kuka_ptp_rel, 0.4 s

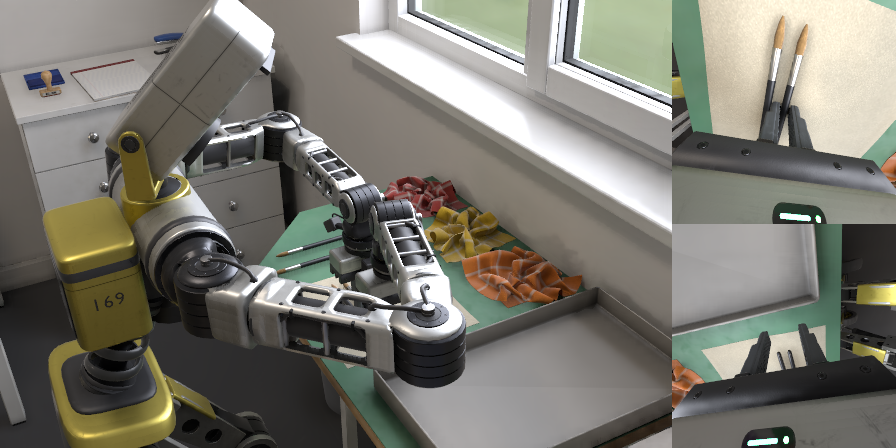R joints 92 54 -91 127 91 -90 -16, 345 -182 71, 0 0 -100, -100 1 0, 40. L joints 85 13 -94 100 84 -86 -3, 375 -17 15, 0 0 -100, 100 -1 0, 14. Torso joints 301. Base. Camera -151 -1078 875, 35 79 -50, 90 -44 -5

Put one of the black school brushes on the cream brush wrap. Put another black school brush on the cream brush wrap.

L: PTP_REL {A1 1.67, A2 1.05, A3 1.76, A4 1.49, A5 1.88, A6 -1.85, A7 2.16}
